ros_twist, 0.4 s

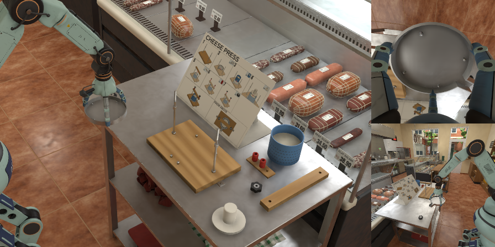R 442 106 120, 0 -1 -100, 9 100 -1, 142, tips 0 -87 143, 73 41 144, -73 41 144. Base. Camera 213 -1457 1388, 25 72 -65, 95 -30 4

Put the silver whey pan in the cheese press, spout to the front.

twist: {linear: {x: 0.000, y: 0.001, z: 0.001}, angular: {x: 0.00, y: 0.00, z: 0.00}}
gripper: {position: 0.139}
thumb: {thumb_x: 0.000, thumb_y: 0.003, thumb_z: 0.000}
index: {index_x: 0.003, index_y: 0.000, index_z: 0.000}
middle: {middle_x: 0.000, middle_y: 0.000, middle_z: 0.000}
cmd_vel: {linear: {x: 0.017, y: -0.085}, angular: {z: 0.097}}
